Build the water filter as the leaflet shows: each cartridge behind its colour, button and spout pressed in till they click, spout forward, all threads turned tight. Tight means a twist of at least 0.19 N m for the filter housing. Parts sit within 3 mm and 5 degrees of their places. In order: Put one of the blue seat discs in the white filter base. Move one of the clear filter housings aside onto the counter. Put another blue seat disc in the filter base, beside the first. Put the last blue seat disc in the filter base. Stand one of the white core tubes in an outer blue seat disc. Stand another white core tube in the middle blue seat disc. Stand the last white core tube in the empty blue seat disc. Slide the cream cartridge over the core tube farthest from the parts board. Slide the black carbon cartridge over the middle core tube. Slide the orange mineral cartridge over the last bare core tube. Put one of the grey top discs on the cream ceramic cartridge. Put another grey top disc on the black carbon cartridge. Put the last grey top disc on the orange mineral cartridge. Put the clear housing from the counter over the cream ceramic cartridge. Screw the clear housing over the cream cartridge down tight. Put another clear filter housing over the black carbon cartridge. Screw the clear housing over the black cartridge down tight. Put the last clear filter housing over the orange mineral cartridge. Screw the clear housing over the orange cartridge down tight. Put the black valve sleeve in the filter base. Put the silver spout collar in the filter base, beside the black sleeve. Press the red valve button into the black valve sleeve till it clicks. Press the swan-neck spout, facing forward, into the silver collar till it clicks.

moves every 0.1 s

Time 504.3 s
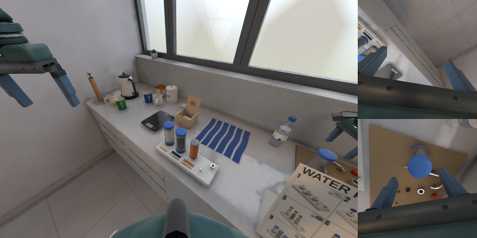C539 R663602328501600500517500598077e632544260 L421543316500600500400500498110e378512260

R501503501
R501507502
R501515503500499501500
R501521503
R501526502
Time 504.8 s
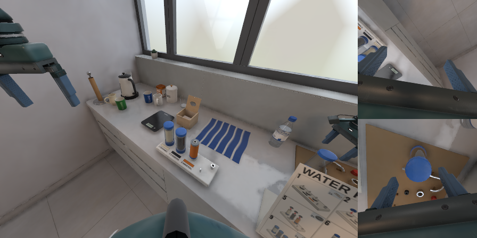C539 R664608329500600499517500599077e631546262 L421543316500600500400500499110e378512260

R501527501
R500524501
R501519500
R500511500
R500506500
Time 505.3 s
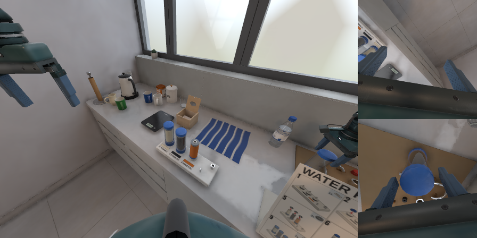C539 R664619330500600499517501599077e630549264 L421543316500600500400500499110e378512260

hold
hold
hold
R500500500500500501468
hold
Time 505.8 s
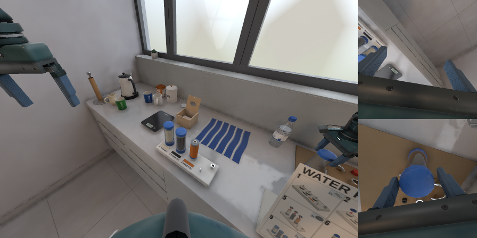C539 R664619330500600500517500599068e630550265 L421543316500600500400500498110e378512260

hold
hold
hold
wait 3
R498496500500499500500
R495491500500498500500
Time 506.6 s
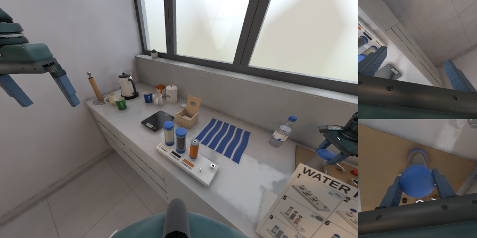C539 R664619330499600500516501599056e630549264 L421543316500600500400500498110e378512260

R487485502500496500500
R477481503500493500500
R464480504500489500500
R455480505500486500500
R450482506500484500500
